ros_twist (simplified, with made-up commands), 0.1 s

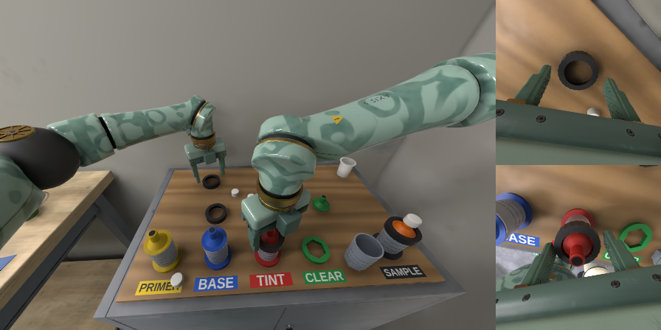R 357 -62 93, 0 0 -100, 43 -90 0, 68. L 603 98 52, 0 1 -100, 42 -91 -1, 74. Base. Camera 180 -5 419, 79 -4 -62, -6 -100 0

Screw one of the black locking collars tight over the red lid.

right_twist: {linear: {x: 0.004, y: 0.005, z: -0.003}, angular: {x: 0.00, y: 0.00, z: 0.02}}
right_gripper: {position: 0.051}
left_twist: {linear: {x: 0.000, y: 0.000, z: 0.000}, angular: {x: 0.00, y: 0.00, z: 0.00}}
left_gripper: {position: 0.074}
cmd_vel: {linear: {x: 0.000, y: 0.000}, angular: {z: 0.00}}
